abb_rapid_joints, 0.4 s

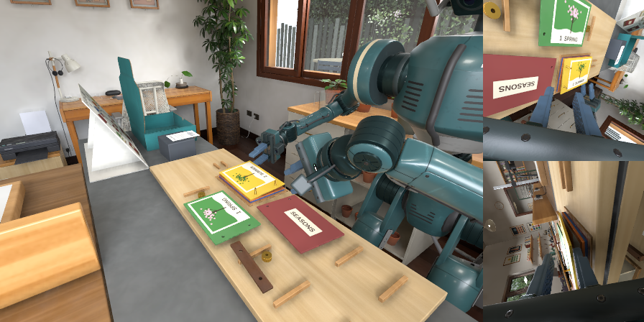R joints -55 37 31 121 -40 17 -7, 350 -399 60, 95 25 -19, -18 -7 -98, 30. L joints 63 16 -59 88 -90 69 54, 464 -100 157, -8 -76 -65, -7 -64 76, 30. Torso joints 432. Base. Camera 809 232 423, -49 -76 -43, -84 55 -1
T_ROB_R: MoveAbsJ [-55.1,37.2,31.3,121.3,-40.4,16.8,-6.9], vmax, fine, tool0;
T_ROB_R: g_MoveTo 30.1;
T_ROB_L: MoveAbsJ [63.1,16.0,-59.2,88.5,-89.6,68.6,53.7], vmax, fine, tool0;
T_ROB_L: g_MoveTo 30.0;
Set_torso [432.5];
Set_base [0.0,0.0,0.0];

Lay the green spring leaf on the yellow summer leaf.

T_ROB_R: MoveAbsJ [-61.6,37.0,38.2,124.0,-38.6,19.0,-4.3], vmax, fine, tool0;
T_ROB_R: g_MoveTo 30.0;
T_ROB_L: MoveAbsJ [62.4,13.7,-61.0,85.1,-95.0,63.6,57.9], vmax, fine, tool0;
